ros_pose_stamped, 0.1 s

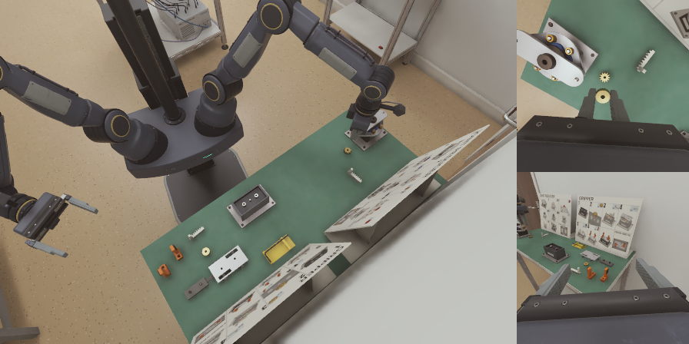R 406 -313 213, 68 71 -20, 73 -67 11, 110. L 404 529 110, 0 0 -100, 68 -73 0, 23. Base. Camera 777 53 890, -43 15 -89, 41 91 -4
right_pose: {position: {x: 0.4061, y: -0.3130, z: 0.2132}, orientation: {x: -0.694, y: -0.343, z: -0.596, w: 0.216}}
right_gripper: {position: 0.1100}
left_pose: {position: {x: 0.4042, y: 0.5293, z: 0.1098}, orientation: {x: 0.930, y: 0.368, z: 0.001, w: 0.001}}
left_gripper: {position: 0.0231}
base: {forward: 0.0000, left: 0.0000, turn_left: 0.000}

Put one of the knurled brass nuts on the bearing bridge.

right_pose: {position: {x: 0.4062, y: -0.3130, z: 0.2131}, orientation: {x: -0.694, y: -0.343, z: -0.595, w: 0.216}}
left_pose: {position: {x: 0.3892, y: 0.5651, z: 0.1241}, orientation: {x: 0.916, y: 0.400, z: 0.000, w: 0.001}}
left_gripper: {position: 0.0000}
